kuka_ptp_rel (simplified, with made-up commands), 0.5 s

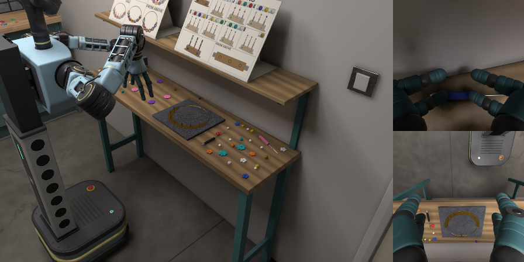R joints 65 110 -28 136 125 -109 -54, 250 -351 1071, 0 0 -100, 0 100 0, 112, tips 19 -66 131, 19 66 131, -19 66 131, -19 -66 131. L joints 67 47 -81 69 -116 29 -71, 711 291 824, 74 -17 -65, -23 -97 0, 30, tips 19 23 109, 19 -23 109, -19 -23 109, -19 23 109. Torso joints 633. Base. Camera -363 -1364 1706, 55 60 -58, 74 -67 1

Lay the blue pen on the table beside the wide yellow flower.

L: PTP_REL {A1 2.01, A2 -2.48, A3 -0.74, A4 1.87, A5 -1.56, A6 8.00, A7 3.71}
L: GRIP(30.4)
